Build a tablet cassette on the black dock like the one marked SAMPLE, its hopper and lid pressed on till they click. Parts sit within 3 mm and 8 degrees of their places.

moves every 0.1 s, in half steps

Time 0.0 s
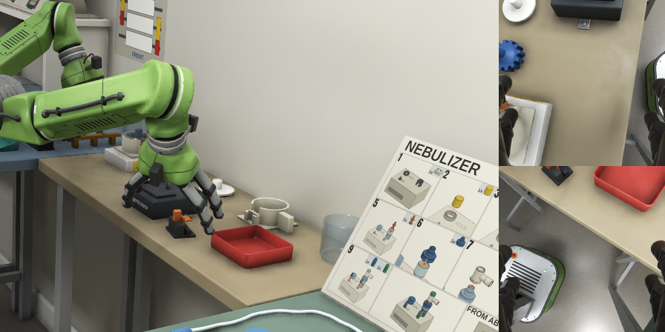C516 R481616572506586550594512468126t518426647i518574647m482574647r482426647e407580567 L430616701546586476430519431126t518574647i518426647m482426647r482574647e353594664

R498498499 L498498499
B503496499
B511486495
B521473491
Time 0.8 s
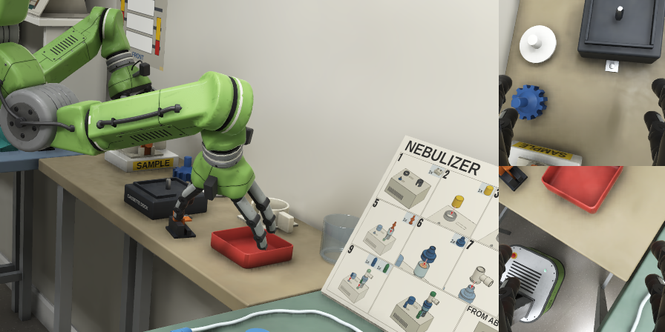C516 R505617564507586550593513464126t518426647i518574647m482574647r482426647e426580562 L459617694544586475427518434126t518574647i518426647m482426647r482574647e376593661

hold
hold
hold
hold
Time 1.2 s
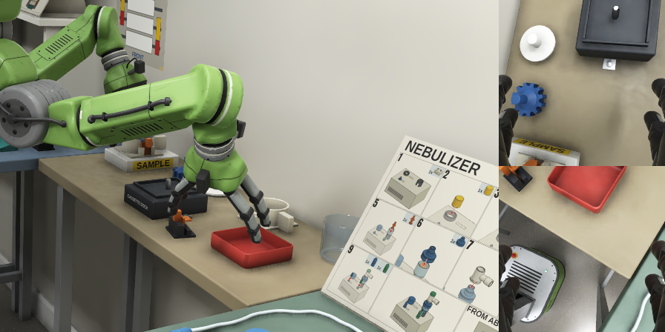C516 R500615564509586550593511464126t518426647i518574647m482574647r482426647e427579562 L454615695546585475428519434126t518574647i518426647m482426647r482574647e377594661

hold
hold
hold
hold
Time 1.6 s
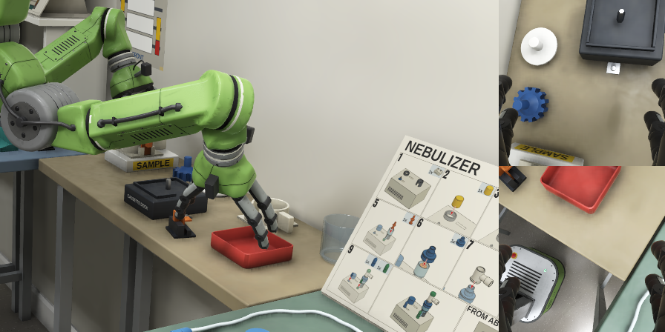C516 R503617564508586550593512464126t518426647i518574647m482574647r482426647e428580562 L458616694545586475427518434126t518574647i518426647m482426647r482574647e378593661

hold
hold
R504498529t500503500i500497500m500497500r500503500
R517500564t500509500i500491500m500491500r500509500
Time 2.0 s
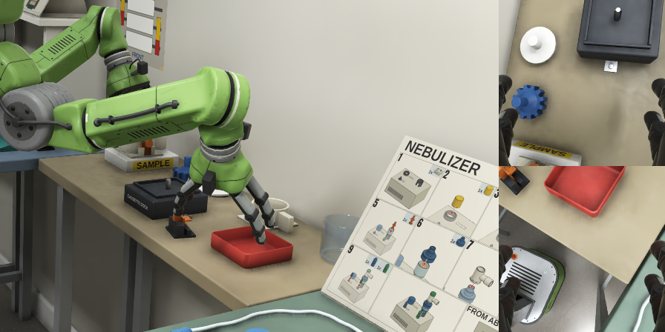C516 R503616568508586550593512464126t518428647i518572647m482572647r482428647e428580562 L456616695545585475427519434126t518574647i518426647m482426647r482574647e378594661

R526500597t500512500i500488500m500488500r500512500
R530498615t500510500i500489500m500489500r500511500
R530496626501496498500t500508500i500491500m500491500r500509500
R527496625499490491500t500506500i500496500m500496500r500504500 L496498499
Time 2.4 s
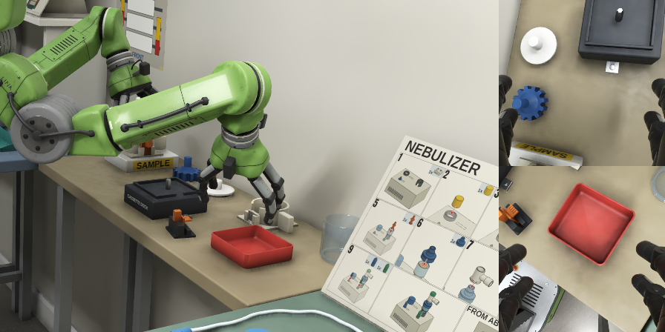C516 R510616592507587549593511466101t518441647i518558647m482558647r482442647e431585564 L457616695545586475427518434126t518574647i518426647m482426647r482574647e378594661

R522496604494472481500t500503500i500500499m500500499r500500499
R515496580488452468500t500504502i500485501m500485501r500515501
R512496560486440463500t500497500i500499500m500499500r500501500
R511496551484438462500t500500499i500496500m500496500r500504500e514492514
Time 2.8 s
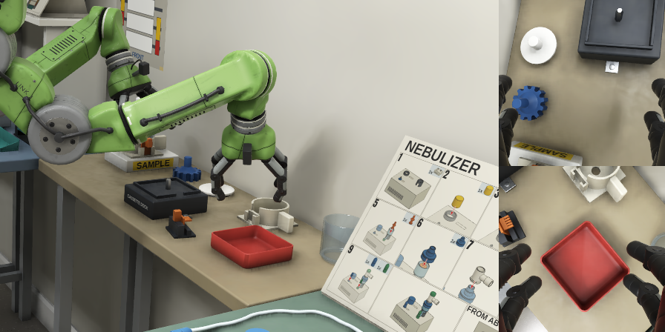C516 R513616608510589544599489500093t518443648i518552647m482552647r482448648e435586567 L457616695545586475427519434126t518574647i518426647m482426647r482574647e378594661

R511496547483438464500i500505499m500505499r500495499e514486514 Le500498500
R511498547483438466500
R508498548482438468500
R508496548481438470500
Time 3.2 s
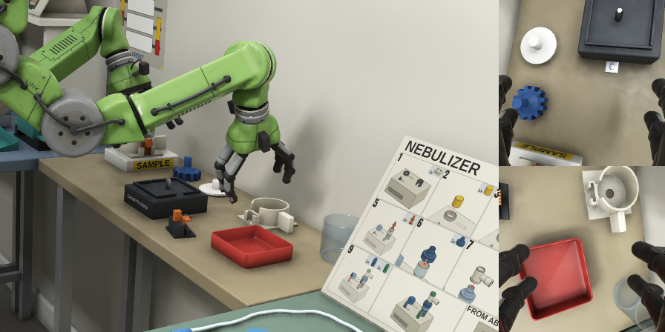C516 R516616618513592537584470545095t518444646i518555647m482555647r482445647e438583570 L457616695545586475427519434126t518574647i518426647m482426647r482574647e378593661

R508498548481436472500r500499500
R511498547481436472500
R511496547480436473500
R509496546479436475500
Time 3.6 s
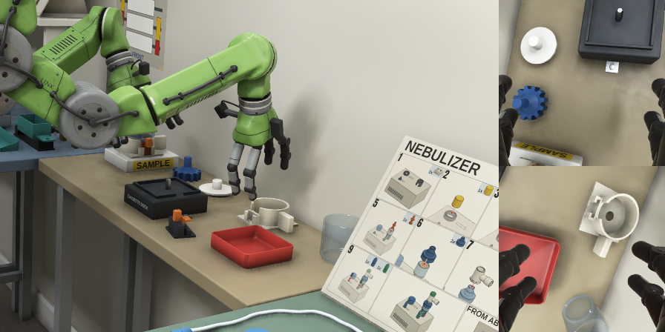C516 R518616627516594530547466582095t518444646i518555647m482555647r482444647e443581575 L457616695545586475427519434126t518574647i518426647m482426647r482574647e378593661

R509498546479436475500
R511498547479436477500
R510498548478434479500
R508496548478434479500
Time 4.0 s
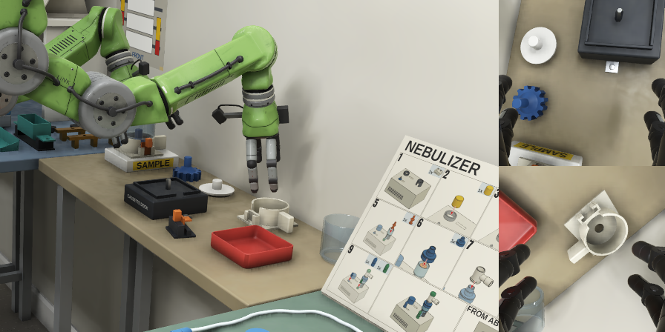C516 R521616637518596522499478597095t518444646i518555647m482555647r482444647e447578581 L457616695545586475427519434126t518574647i518426647m482426647r482574647e378593661

R509498546477434481500
R510500548477436481500
R512506554478440484500
R512514555481448487500
